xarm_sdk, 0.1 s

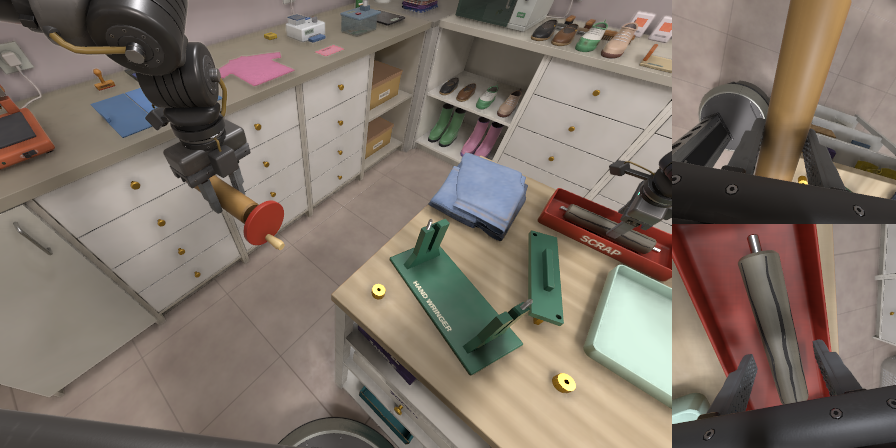R 651 -619 61, 24 -17 -95, 78 -55 30, 62. L 479 237 224, 0 0 -100, 84 -54 0, 40. Base. Camera 128 8 588, 64 7 -76, 10 -99 0
right.set_servo_cartesian([650.6, -618.8, 60.8, 162.6, 0.1, 54.6])
right.set_gripper_position(478)
left.set_servo_cartesian([479.2, 237.0, 223.5, -179.8, 0.0, 57.2])
left.set_gripper_position(310)
base.move(0.0, 0.0, 0.0)

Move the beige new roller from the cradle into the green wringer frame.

right.set_servo_cartesian([634.5, -616.6, 96.6, 163.3, 0.1, 55.1])
right.set_gripper_position(479)
left.set_servo_cartesian([478.5, 237.2, 225.3, -179.9, -0.1, 57.2])
left.set_gripper_position(237)
base.move(0.1, 0.0, 0.0)
